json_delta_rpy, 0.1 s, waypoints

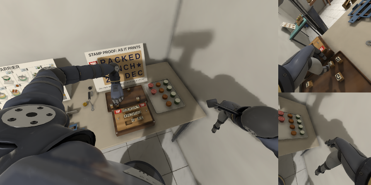R 458 -146 260, 0 0 -100, 100 0 0, 96, tips 15 -12 123, 21 106 124, 4 106 125, -13 107 122, -28 104 102. L 407 376 66, 0 -1 -100, 79 61 -1, 13, tips 15 -27 124, 15 -67 126, 6 -44 74, -10 -40 64, -22 -40 58. Base. Head 29 52. Camera 116 37 708, 53 30 -79, 49 -87 0

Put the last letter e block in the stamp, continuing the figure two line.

{"right": {"position": {"x": -0.3, "y": -0.1, "z": 0.1}}, "left": {"position": {"x": -0.9, "y": 1.1, "z": -3.2}, "rotation": {"roll": 0.4, "pitch": -0.2, "yaw": -0.1}, "grip": 0.12, "thumb": {"thumb_x": 0.1, "thumb_y": 0.1, "thumb_z": 0.0}, "index": {"index_x": -0.5, "index_y": 0.9, "index_z": -0.1}, "middle": {"middle_x": 0.2, "middle_y": -0.2, "middle_z": -0.2}, "ring": {"ring_x": 0.0, "ring_y": 0.0, "ring_z": 1.4}, "little": {"little_x": 1.0, "little_y": -0.1, "little_z": 0.6}}}
